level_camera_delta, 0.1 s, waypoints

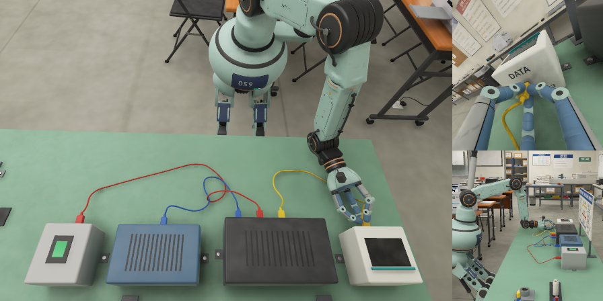R 415 665 200, 30 14 -95, -46 89 -2, 6, tips 0 -13 145, 6 4 143, -11 8 145. Base. Camera 713, 5 85 53, 100 -6 0

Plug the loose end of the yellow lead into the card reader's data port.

R502500486499500500494t500516491i484490488m521486485 B500500500
